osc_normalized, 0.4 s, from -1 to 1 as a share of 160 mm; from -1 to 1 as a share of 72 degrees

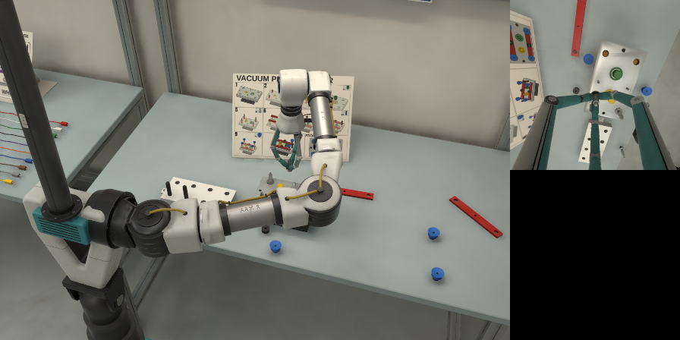R 522 -402 177, 0 0 -100, -96 27 0, 7, tips 0 -9 199, 10 6 199, -7 4 199. Base. Camera -611 -688 1246, 69 24 -68, 31 -95 -2

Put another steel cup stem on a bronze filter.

[-0.015, -0.425, -0.183, 0.000, 0.000, 0.000, 1.00, 0.000, 0.000, 0.000, 0.000, 0.000, 0.000, 0.000, 0.000, 0.000, 0.000, 0.000, 0.000]
